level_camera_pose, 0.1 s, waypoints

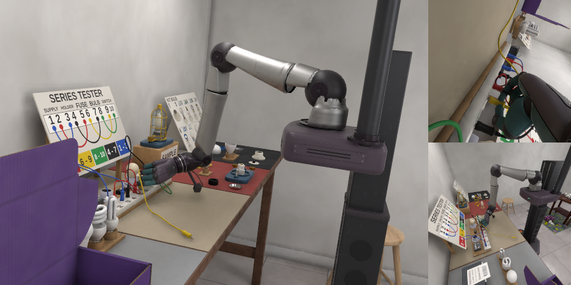R -214 450 1396, -92 35 16, -17 0 -98, 0, tips 17 35 106, 18 56 108, 6 45 63, -10 43 56, -22 42 51. Base. Camera 506, 2 21 98, 100 -9 0
R447612599408535516483500402000t500500500i500500500m500500500r500500500l500500500 B500500500

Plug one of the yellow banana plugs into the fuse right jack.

R447615599408536517482500402000t503516491i504483489m500499501l501499501
